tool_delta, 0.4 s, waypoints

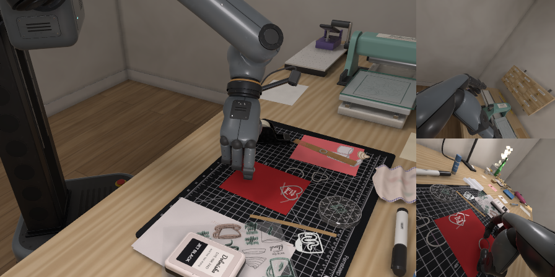R 62 424 573, 0 100 -2, -26 -2 -97, 13, tips 18 26 108, 26 65 109, 6 45 65, -13 42 58. L 52 46 1163, 66 34 -67, -69 -9 -72, 96, tips 17 13 122, 29 -106 124, 6 -107 125, -18 -107 121. Camera 445, -1 52 85, 100 2 0

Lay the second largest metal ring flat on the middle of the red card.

R514505502499501469496t500501498i500497498m500500500r500499500 L500500500
